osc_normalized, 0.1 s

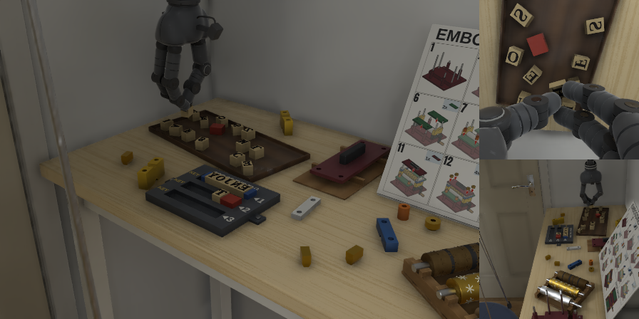R 779 42 78, 3 8 -100, -92 39 0, 0, tips 0 -9 176, 15 13 179, -15 5 175. Base. Camera -155 -378 423, 86 28 -43, 31 -95 -2

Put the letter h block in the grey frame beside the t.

[-0.133, -0.079, 0.003, -0.002, -0.004, -0.053, 1.00, 0.000, 0.000, 0.000, 0.000, 0.000, 0.000, 0.000, 0.000, 0.000, 0.000, 0.000, 0.000]
